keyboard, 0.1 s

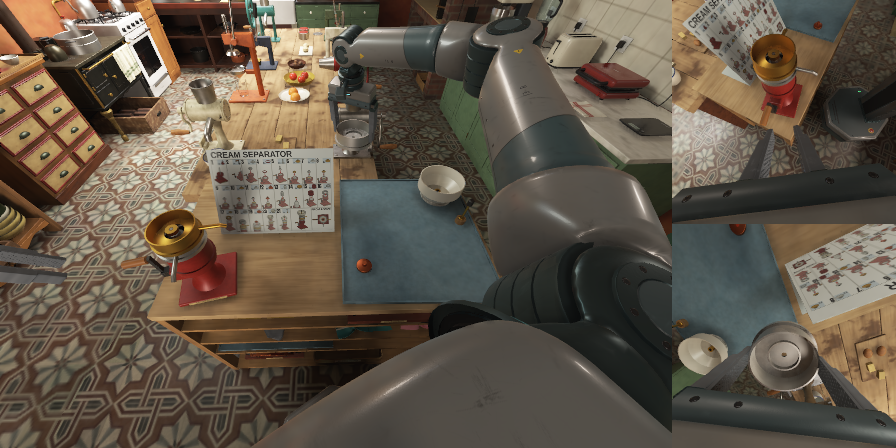R 59 457 764, 9 98 18, -88 -1 48, 115. L -580 469 261, 40 87 30, 60 0 -80, 36. Base. Head -32 50. Camera 1601, 0 77 63, 100 0 0

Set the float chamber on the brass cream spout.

R> a19 r1 s15 x10
